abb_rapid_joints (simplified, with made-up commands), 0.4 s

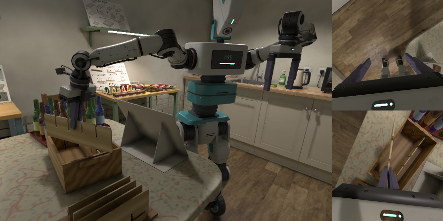R joints 105 32 102 75 62 62 37, 196 -758 964, -19 -18 -97, -68 73 0, 4. L joints 116 17 -94 87 -65 95 -109, 439 37 1129, 0 0 -100, 0 -100 0, 128. Torso joints 398. Base. Camera 994 -726 1250, -87 39 -28, 40 92 4
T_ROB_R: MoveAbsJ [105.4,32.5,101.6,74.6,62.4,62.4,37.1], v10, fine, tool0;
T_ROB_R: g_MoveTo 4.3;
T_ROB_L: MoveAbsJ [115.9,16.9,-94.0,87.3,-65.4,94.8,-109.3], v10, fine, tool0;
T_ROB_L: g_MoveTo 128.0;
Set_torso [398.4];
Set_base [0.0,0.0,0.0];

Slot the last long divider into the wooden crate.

T_ROB_R: MoveAbsJ [103.9,40.0,98.4,70.6,62.5,67.2,49.0], v200, fine, tool0;
T_ROB_R: g_MoveTo 0.3;
Set_base [-0.2,0.0,0.0];
